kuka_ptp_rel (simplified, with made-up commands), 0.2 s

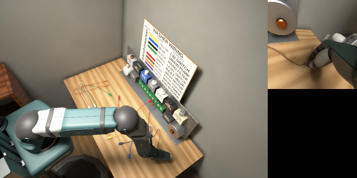R joints 40 75 94 -30 28, 519 -352 22, 28 14 -95, 46 -89 1, 12, tips 17 28 125, 15 65 125, 6 43 74. Torso joints 860. Base. Camera 110 -425 1134, 44 40 -80, 73 -68 7

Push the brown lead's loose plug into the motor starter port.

PTP_REL {A1 -0.04, A2 -0.05, A3 0.12, A4 0.04, A5 0.22}
GRIP(5.5)
SET_thumb({thumb_x 0.1, thumb_y 1.6, thumb_z -0.8})
SET_index({index_x 0.1, index_y -2.7, index_z 0.1})
